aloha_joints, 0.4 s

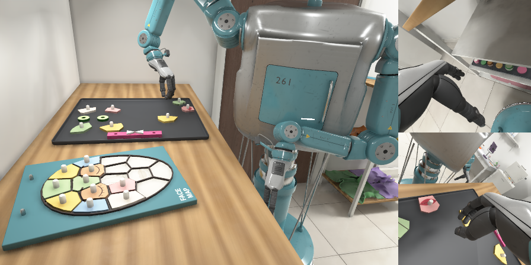R joints 40 141 -111 119 -2 51 24, 55 -474 877, 1 0 -100, 56 83 1, 17, tips 14 31 125, 24 63 125, 6 63 125. L joints 16 10 -75 109 -20 -93 73, 267 -21 654, -14 0 -99, -99 0 14, 96, tips 15 12 123, 21 -106 124, 4 -106 125. Torso joints 240. Base. Camera 975 -53 1181, -87 -26 -42, -31 95 6
[0.278, 0.172, -1.305, 1.905, -0.352, -1.623, 1.273, 1.00, 0.015, 0.012, 0.123, 0.021, -0.106, 0.124, 0.004, -0.106, 0.125, 0.702, 2.461, -1.936, 2.073, -0.037, 0.894, 0.418, 0.18, 0.014, 0.031, 0.125, 0.024, 0.063, 0.125, 0.006, 0.063, 0.125, 0.240, 0.000, 0.000, 0.000]

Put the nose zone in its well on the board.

[0.278, 0.171, -1.306, 1.905, -0.353, -1.624, 1.273, 1.00, 0.015, 0.012, 0.123, 0.021, -0.106, 0.124, 0.004, -0.106, 0.125, 0.677, 2.430, -2.276, 1.940, 0.131, 1.008, 0.046, 0.19, 0.015, 0.030, 0.125, 0.024, 0.064, 0.125, 0.007, 0.063, 0.125, 0.240, 0.000, 0.000, 0.000]
